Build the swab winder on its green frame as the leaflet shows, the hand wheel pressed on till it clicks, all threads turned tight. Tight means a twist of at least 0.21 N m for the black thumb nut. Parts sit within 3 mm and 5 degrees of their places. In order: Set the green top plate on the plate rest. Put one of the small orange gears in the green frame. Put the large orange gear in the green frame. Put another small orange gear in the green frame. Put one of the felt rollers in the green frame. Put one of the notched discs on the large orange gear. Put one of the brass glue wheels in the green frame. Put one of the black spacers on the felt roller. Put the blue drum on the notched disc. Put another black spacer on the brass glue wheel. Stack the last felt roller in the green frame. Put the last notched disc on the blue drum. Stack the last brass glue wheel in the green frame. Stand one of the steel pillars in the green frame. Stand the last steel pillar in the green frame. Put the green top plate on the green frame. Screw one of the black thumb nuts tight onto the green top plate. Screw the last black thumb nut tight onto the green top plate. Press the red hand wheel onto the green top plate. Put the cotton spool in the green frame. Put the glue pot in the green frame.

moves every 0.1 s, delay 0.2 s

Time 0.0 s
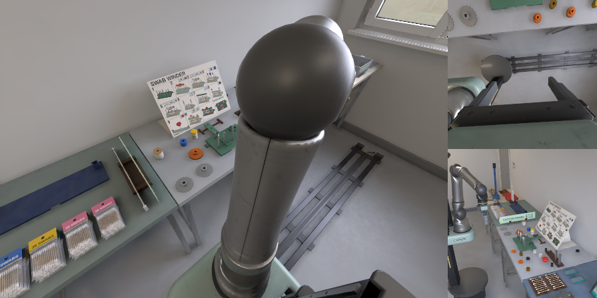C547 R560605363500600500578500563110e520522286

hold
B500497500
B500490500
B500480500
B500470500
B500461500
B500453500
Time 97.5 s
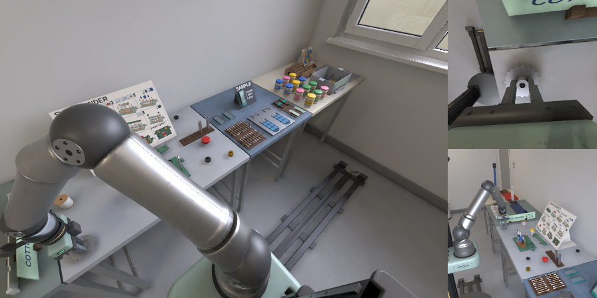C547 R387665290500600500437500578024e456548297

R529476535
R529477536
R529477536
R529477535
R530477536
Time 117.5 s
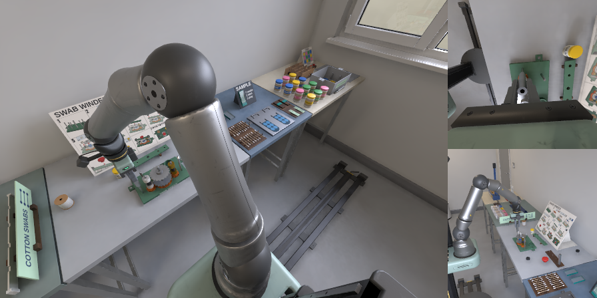C547 R423643339501600500437501578017e490532305

R500520500
R500510500
hold
hold
hold
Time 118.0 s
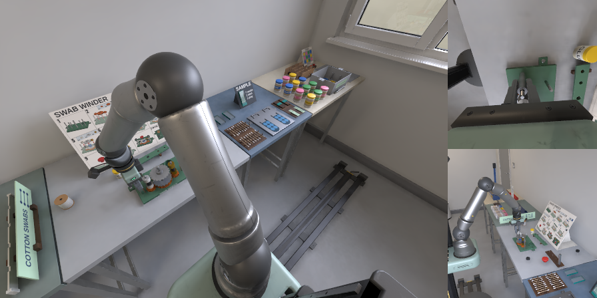C547 R422654339500600500437500578017e485536311

R500500500500500500510
R500500500500500500509
hold
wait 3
R500490500
R500479500
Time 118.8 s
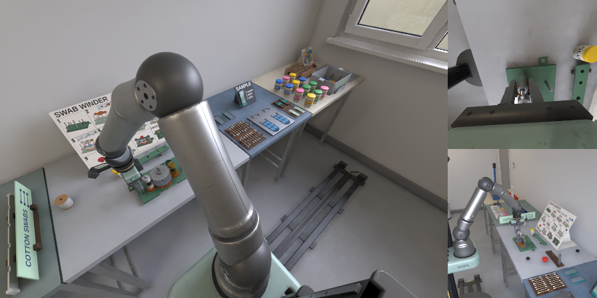C547 R422654339500600500437500578026e485536311

R500466500
R501459502
R505462508
R510474515500500500509
R515493525
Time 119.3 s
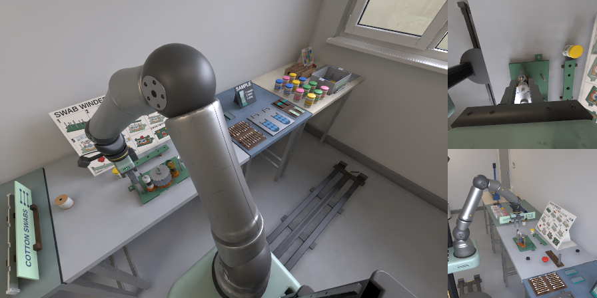C547 R423639340500600500437500578026e490532306

R519509532
R523515539
R525512541
R526507543
R526503544
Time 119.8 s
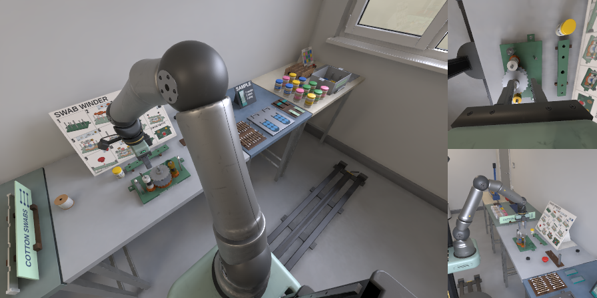C547 R433638356500600500437500578035e494532309

R527501544
R527502544e512510522
R527502544
R526502544
R526502543
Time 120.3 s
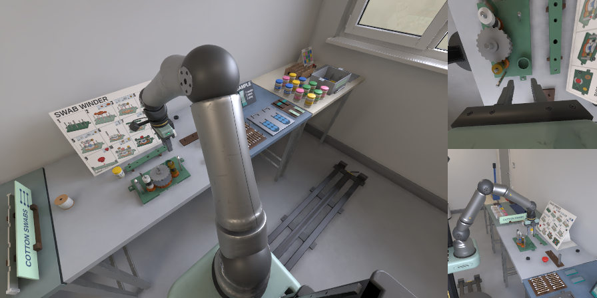C547 R448640380500600500437500578035e499536320

R527502544
R527502544
R526502544
R526502544
R526502544
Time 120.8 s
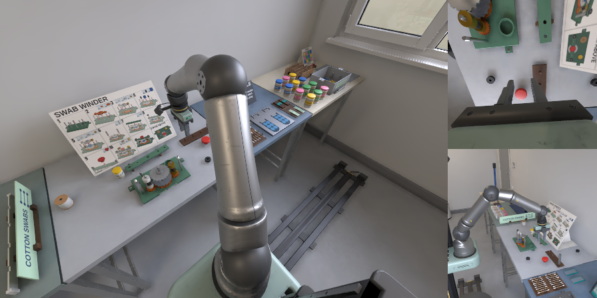C547 R462641404500600500437500578035e504544332

R526502544
R527502544
R525502542
R523502539
R518502530
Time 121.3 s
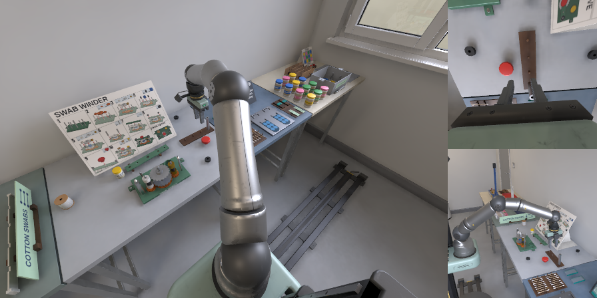C547 R477642428500600500437500578035e508558346

R512501520
R506500509
hold
R500500500
hold
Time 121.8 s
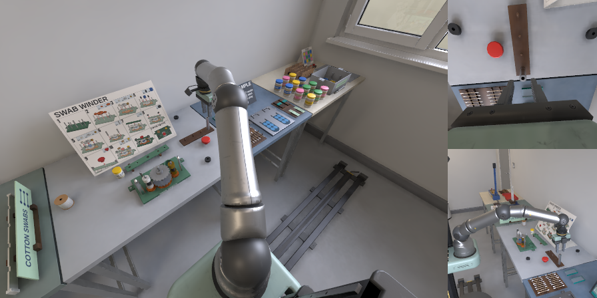C547 R484643440500600500437500578035e509570354

hold
R499500500
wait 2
R499506500500500500497
R499513501500500500497
R499518501
R499520500
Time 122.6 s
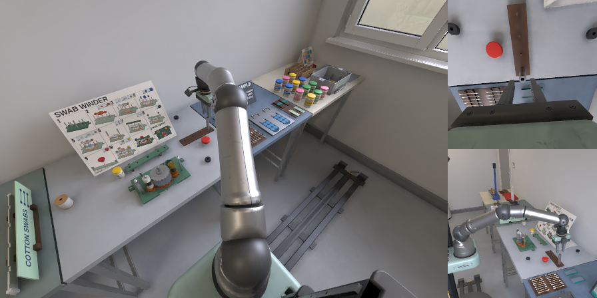C547 R484645440500600500437500578032e509571354

R499520500
R500518500
R500511500
R500505500
hold
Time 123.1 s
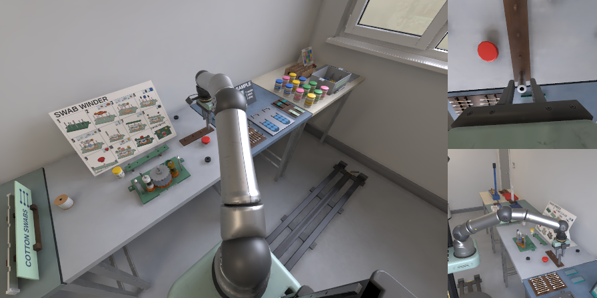C547 R483655440500600500437500578032e509574356

hold
R500500500500500500477
hold
hold
hold
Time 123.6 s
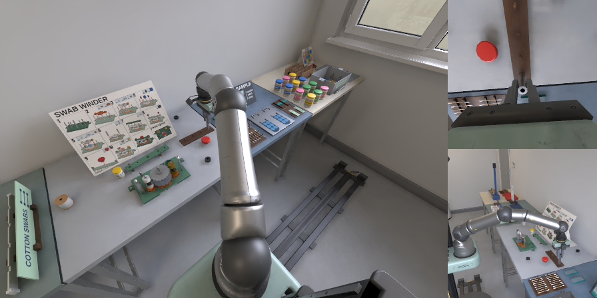C547 R483655440500600500437500578017e509574356

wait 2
R500490500
R500479500
R499465497
R497458491
R492460478
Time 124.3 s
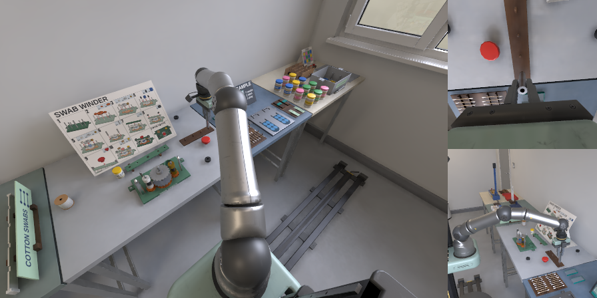C547 R483649440500600500437500578017e509573356

R488469465
R485480457
R484489453
R483494451
R483494451
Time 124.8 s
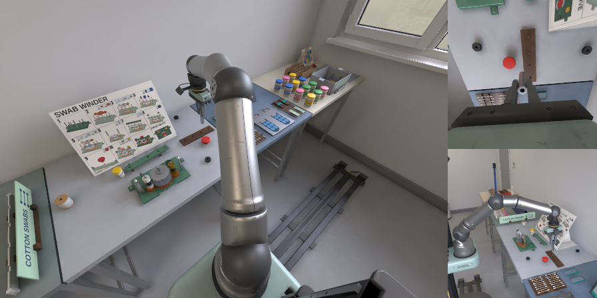C547 R478633424500600501437500578017e510555343

R483494451
R483493452
R483493452
R482494452
R483494451
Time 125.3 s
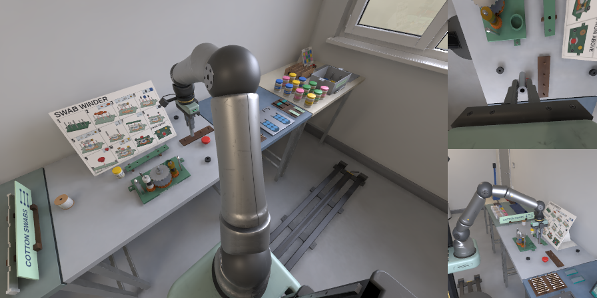C547 R468629397500600501437500578017e509538325

R484494452
R485496457
R487499464
R492501477
R496503489
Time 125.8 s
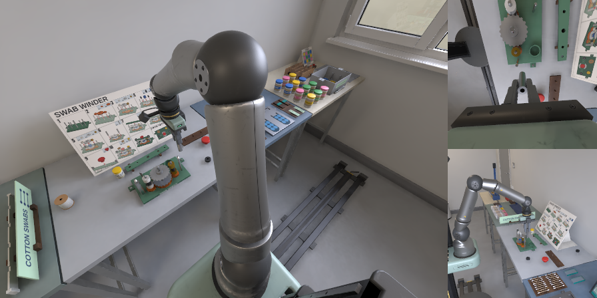C547 R459627372500600501437500578017e507529307

hold
hold
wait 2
R500503500
R500508500
R500513500
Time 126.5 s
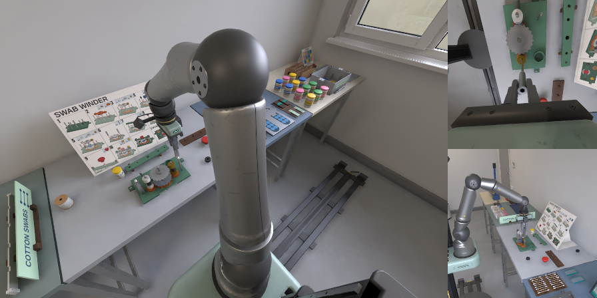C547 R457628367500600500437500578017e507527304

R500516500
R499525500
R499535500
R499546500
R501538499
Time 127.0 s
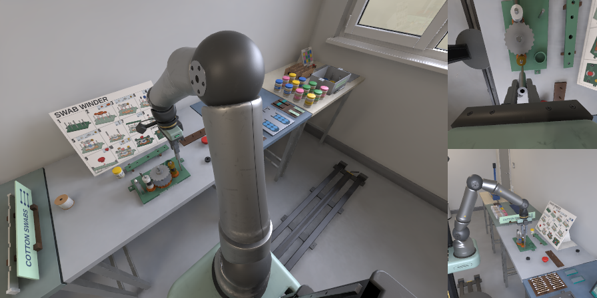C547 R457634368500600501437500578018e506529308

R501528500
R500520500
R500510500
hold
hold
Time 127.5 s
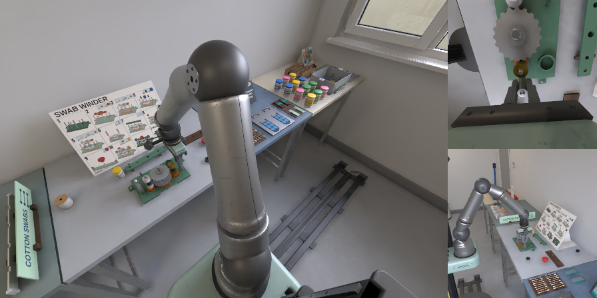C547 R457653367500600500437500578017e503534317

hold
R500500500500500500510
R500500500500500500509
hold
hold
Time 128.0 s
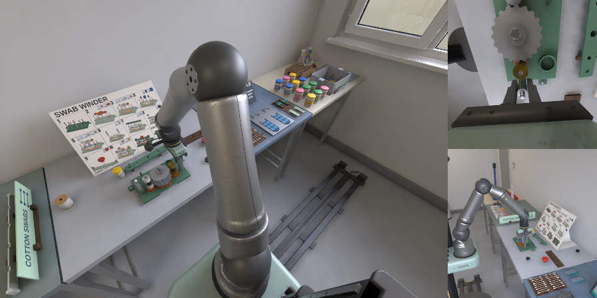C547 R457654367500600500437500578027e502535318

hold
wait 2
R500490500
R500478500
R499465500
R497459502
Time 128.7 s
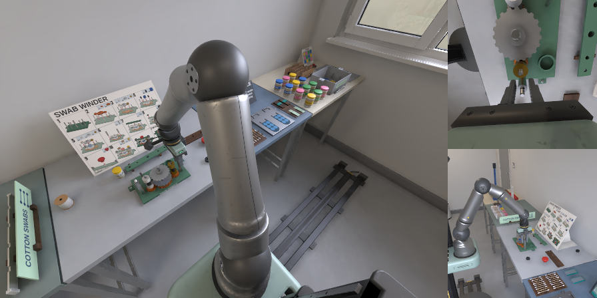C547 R457651367500600500437500578026e503534317

R492466503
R485482506500499500526
R475503511
R468518514499498500500
R462525517
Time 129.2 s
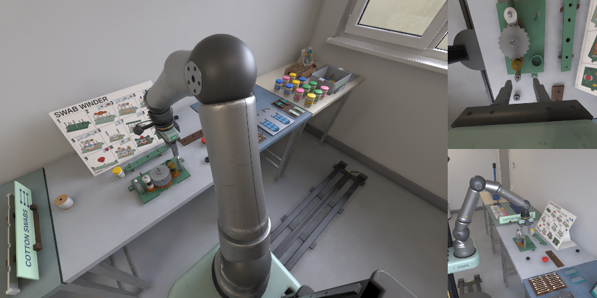C547 R452636370500600500437500577052e504530310

R459526518500498500500
R457525519501498500500
R456525519501498500500
R457524518
R461522517500498501500
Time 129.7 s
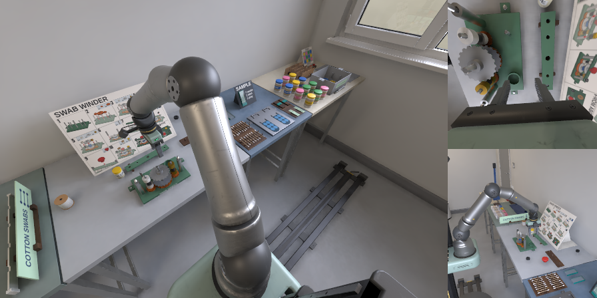C547 R431649379501600500434501575052e491543327

R470516513
R480511509501499500500
R490505504
hold
R500500501500500501500
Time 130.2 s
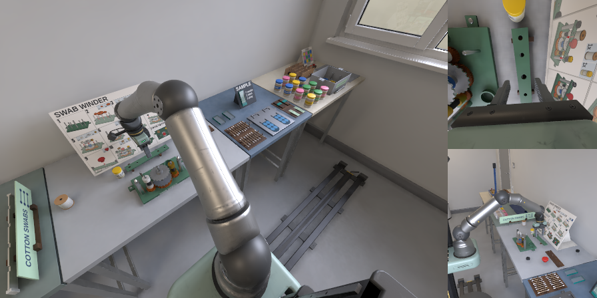C547 R414659386501600500432501573052e478559336

hold
hold
hold
R500506500500500500496
R500514501
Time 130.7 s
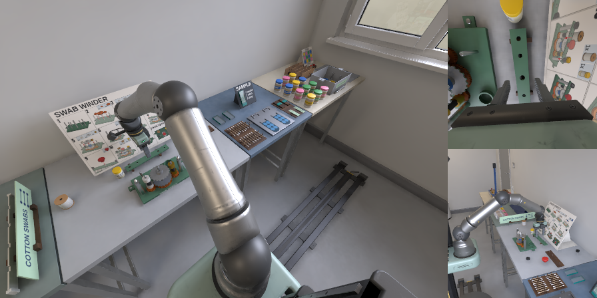C547 R414659387500600500432500573052e478559337

R500519501
R500518501
R501512500
R501506500
R500501500
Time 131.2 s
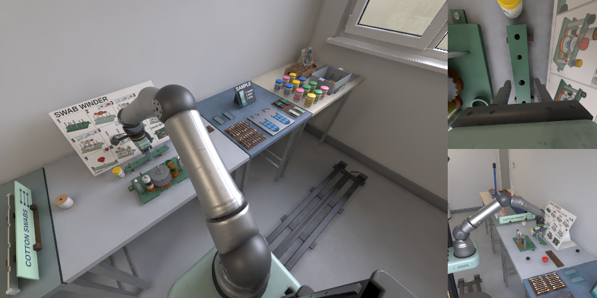C547 R414667387500600500432500573048e476562338

hold
R500500500500500500478
hold
hold
hold
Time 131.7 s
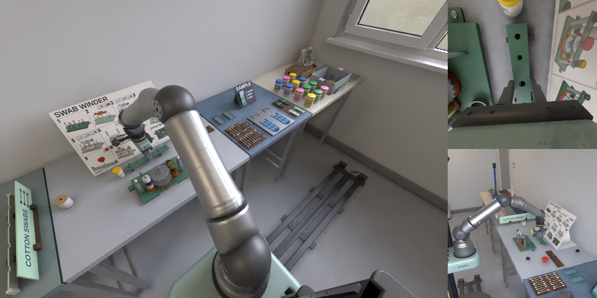C547 R414667387500600500432500573033e476563339

hold
R500500500500500500490
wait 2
R502493497
R506485493
R512477485500501500500
R517473478
R521470473500502500500
R523471471
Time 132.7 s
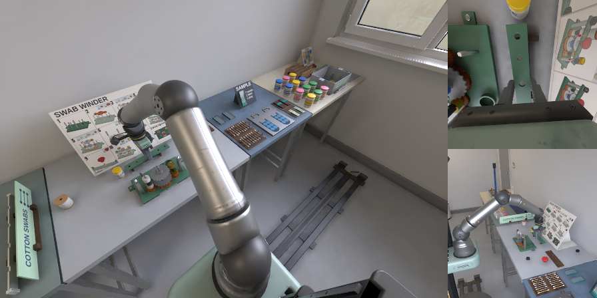C547 R417662383500600500433500574033e479557335

R524472470499502499500
R524472469
R524474468500502500500
R524477469500502500500
R523485472
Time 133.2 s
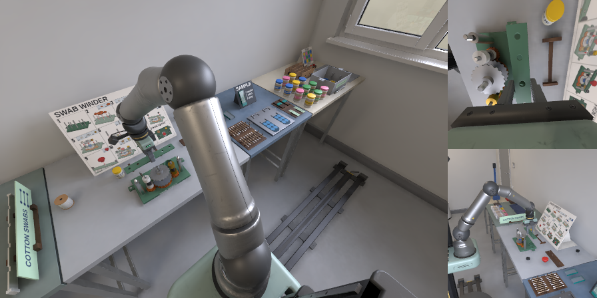C547 R429646368500600500435500576033e490539321

R520493476499501500500
R512500485
R505503493
R500503498500500499500
hold
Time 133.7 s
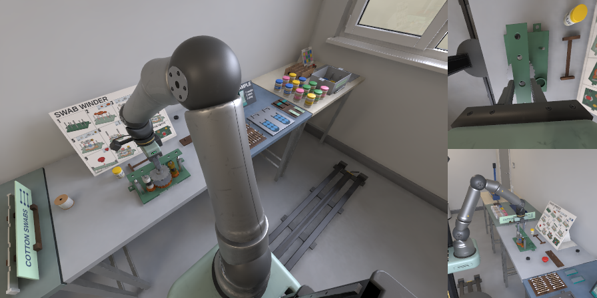C547 R440639354499600500437500578033e499530307

hold
hold
R500504500
R500508500
R500511501
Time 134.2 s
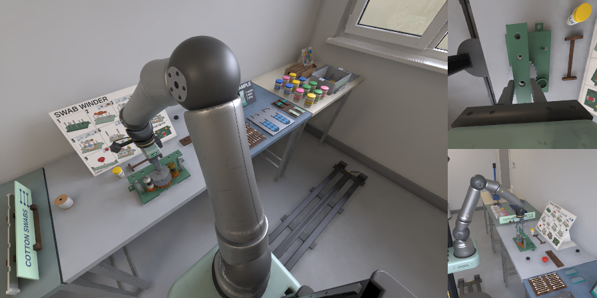C547 R440640353500600500437500578033e498530307

R501511500
R501511500
R500510500
R500506500
hold
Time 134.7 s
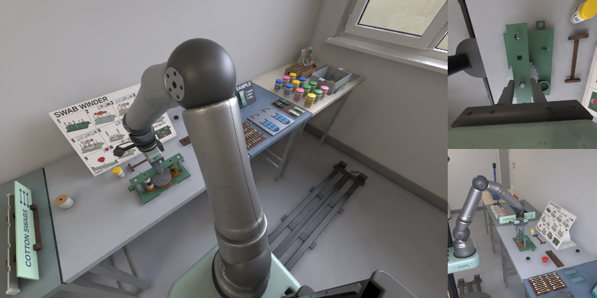C547 R440646353500600500437500578034e497532310

hold
R500499500
R500494500
R500489500
R500487500
R500489500
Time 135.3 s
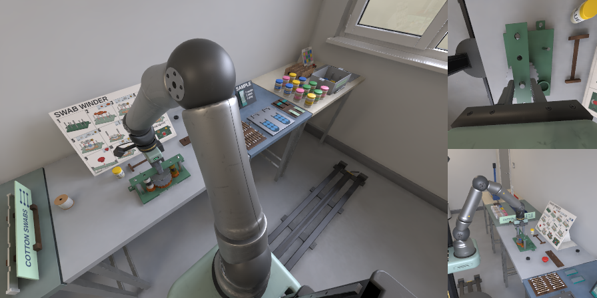C547 R440645353500600500437500578033e497531310

R500491500
R500494500
hold
hold
hold
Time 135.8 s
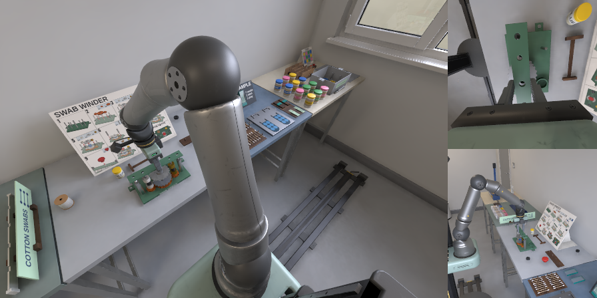C547 R440640353500600500437500578033e498530307

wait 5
R500504500
R500508500
R500510500
R500511500
R500511500
R500510500
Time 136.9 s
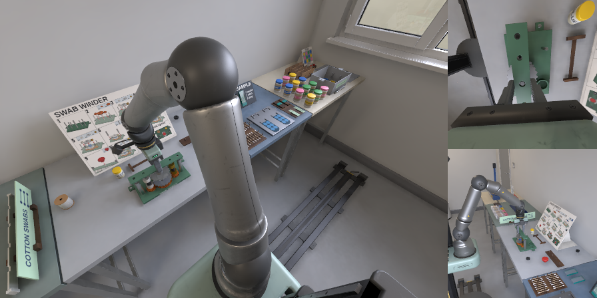C547 R440643353500600500437500578033e498531308

R500506500
R500502500
hold
hold
R500501500499501501510
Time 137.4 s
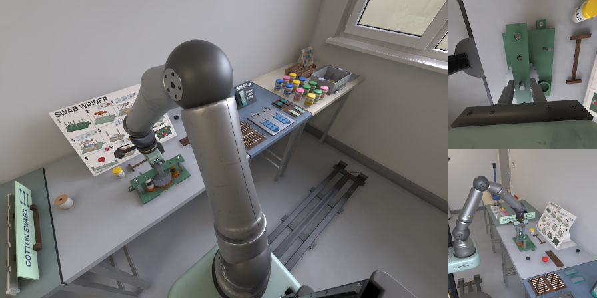C547 R440647353501600500437500578033e496532310

hold
hold
hold
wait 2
R500490500
R501480500
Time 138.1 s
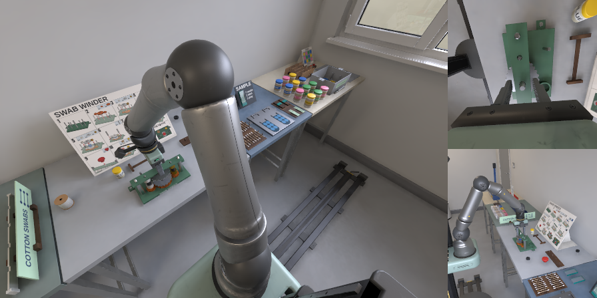C547 R440647353500600500438500578043e496532311

R503474501501499500500
R505475503500497500500
R510488507500495500500
R516503512500494500503
R527509518500490500500
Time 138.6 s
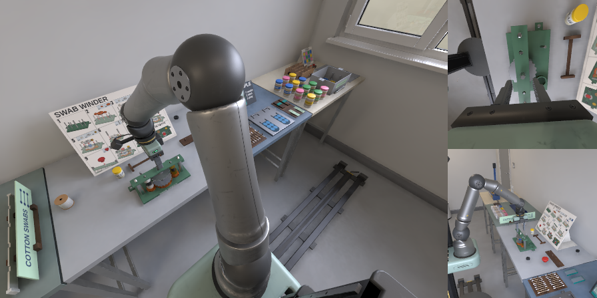C547 R442637354500600500435500576043e500529306

R536508524500485500500
R541506527500483500500
R541505527500484500500e519502511
R537509524500486499500
R533516522500487499500
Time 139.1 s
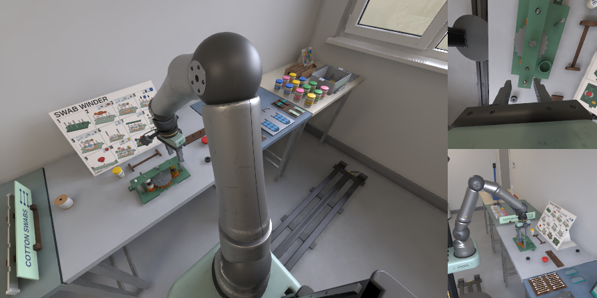C547 R459640366500600500419500558046e506529308

R531524521500487500500
R533529521501487500500
R532531521501488500500
R529529519500488500500
R522523515500491500500
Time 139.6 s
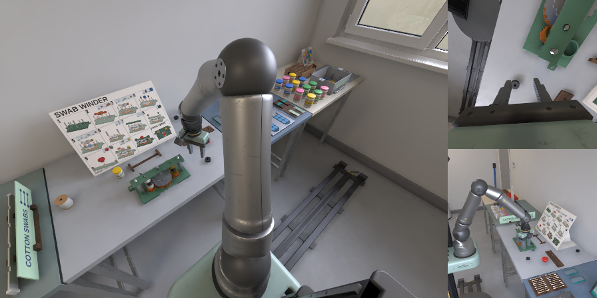C547 R478652378500600500407500536046e514534318

R514515510500494500500
R507507504
hold
hold
hold
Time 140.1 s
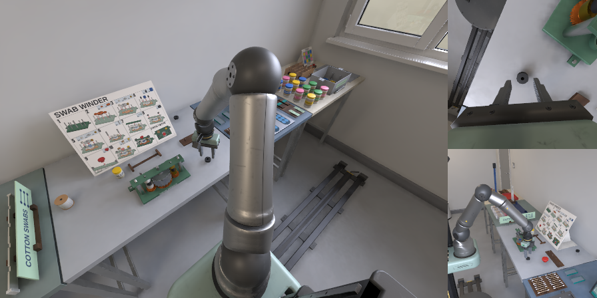C547 R486661384500600499403500524046e519539327

hold
R500506500
R500513500
R499517500
R499517499
R500512500
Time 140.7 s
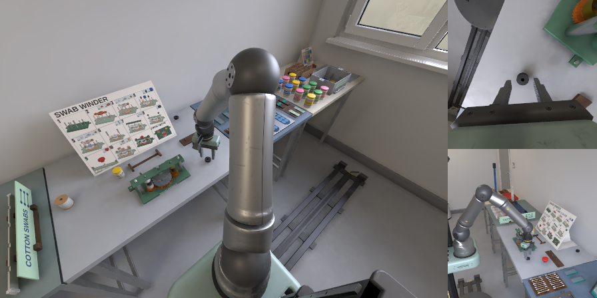C547 R487664384500600500403500525046e519541329

R501506500
hold
hold
R500500500501500500475
hold
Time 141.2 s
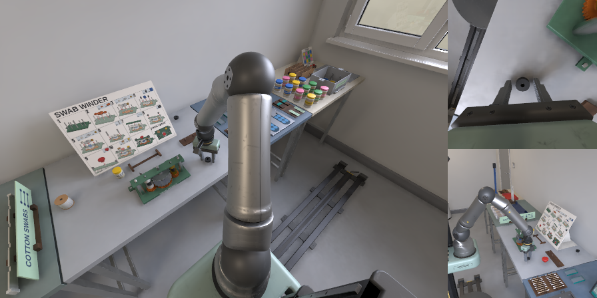C547 R486669384500600500403500525046e518543332

hold
hold
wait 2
R496491498500498500490
R492481495500496500500
R485471489500493500500
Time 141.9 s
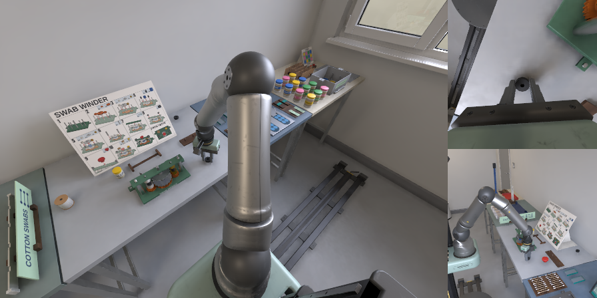C547 R486669383500600500403500525029e518543332

R479465484499489500500
R474462481499486500500
R472463480500485500500
R471466480500485500500
R471470480500485500500
